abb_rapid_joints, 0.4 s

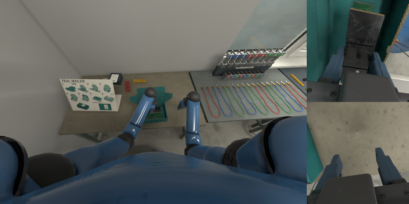R joints 10 3 109 2 -101 -11, 484 -276 117, 19 0 -98, 3 -100 0, 64. L joints -29 19 89 0 -108 -59, 487 -15 118, 0 0 -100, -100 -3 0, 49. Torso joints 727. Base. Camera 99 -4 858, 53 -4 -85, -7 -100 0
T_ROB_R: MoveAbsJ [9.7,3.3,108.9,2.1,-101.3,-10.7], vmax, fine, tool0;
T_ROB_R: g_MoveTo 64.2;
T_ROB_L: MoveAbsJ [-29.5,19.2,88.6,0.2,-107.9,-58.8], vmax, fine, tool0;
T_ROB_L: g_MoveTo 49.0;
Set_torso [726.7];
Set_base [0.0,0.0,0.0];

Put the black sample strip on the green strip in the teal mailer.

T_ROB_L: MoveAbsJ [-30.3,18.8,77.2,0.2,-96.1,-58.2], vmax, fine, tool0;
T_ROB_L: g_MoveTo 39.1;
Set_base [0.0,-0.1,0.0];
